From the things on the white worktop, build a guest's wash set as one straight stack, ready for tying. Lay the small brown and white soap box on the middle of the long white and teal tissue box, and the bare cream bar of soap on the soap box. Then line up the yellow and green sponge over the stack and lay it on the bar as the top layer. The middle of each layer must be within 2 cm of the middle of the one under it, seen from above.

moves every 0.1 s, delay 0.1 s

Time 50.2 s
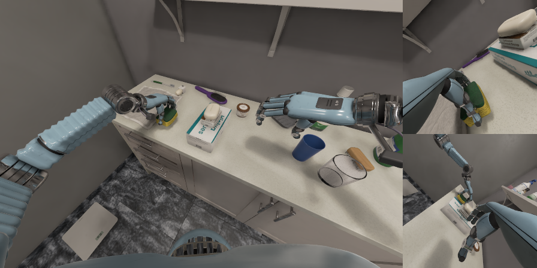C549 R561573322509596525416494553092t516535627i525643628m506643628r489643623l472647606e616577242 L462604372500600500456500410085t516463628i525362628m506360628r489363622l472361606e398569280

L501487500
L503473499
L507463497i500502500
L513459496
L522460495
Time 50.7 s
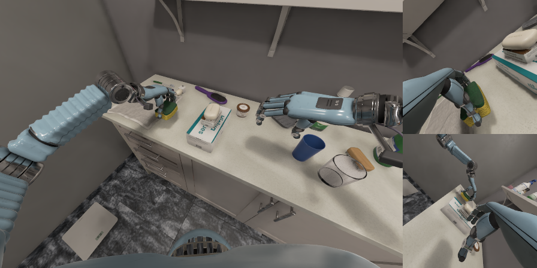C549 R561573322509596525416494553092t516535627i525643628m506643628r489643623l472647606e616577242 L463594372500600501456501410085t516463628i525362628m506360628r489363622l472361606e398564282

R500500500 L530464493500501500500l500501500
L536471491m500501500
L541478489
L544482488t500497500
L545484489
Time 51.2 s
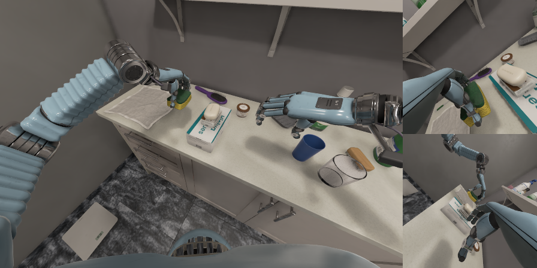C549 R561573322509596525416494553092t516535627i525643628m506643628r489643623l472647606e616577242 L483575366500600500456500410085t516463628i525362628m506360627r489363622l473362606e406558293

L545486489t500496500i500504500m500503500r500503500l500501500e528491522
L545487489500501500500t500496501l500502500
L543491488t500496501i500504500m500504500r500504500l500502500
L538498490l500502500
L526507493t500499500i500502500
